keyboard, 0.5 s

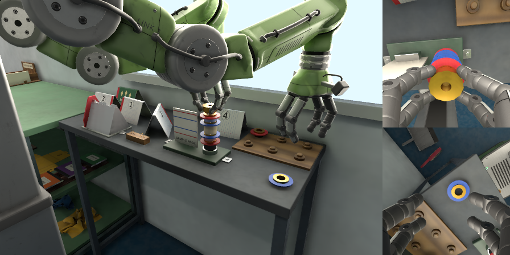R 258 249 556, 0 100 0, -95 0 -31, 58, tips 19 -37 147, 18 37 147, -18 37 147, -18 -37 147. L 48 230 712, 0 100 0, 73 -1 -68, 26, tips 19 21 147, 18 -21 147, -18 -20 147, -18 21 146. Base. Camera 384, -1 38 92, 100 3 0

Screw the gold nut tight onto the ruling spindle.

L> z17 thumb -1 9 0 index 0 -8 0 middle 0 -9 0 ring 0 8 1
